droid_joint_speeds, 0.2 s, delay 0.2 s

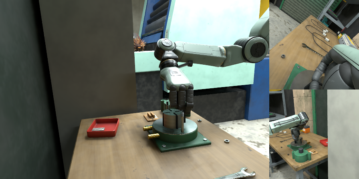R joints 5 33 67 45 -98 -85, 660 96 893, 0 13 -99, 6 99 13, 0, tips 22 46 128, 25 65 131, 8 54 76, -13 51 67. Torso joints 693. Camera 896 643 1110, -14 -97 -21, -99 15 -5

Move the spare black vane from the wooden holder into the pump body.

[0.00, 0.00, 0.00, 0.00, 0.00, 0.00, 1.00, 0.000, 0.000, 0.000, 0.005, -0.002, -0.003, 0.000, 0.000, 0.000, 0.000, 0.000, 0.000, 0.000]
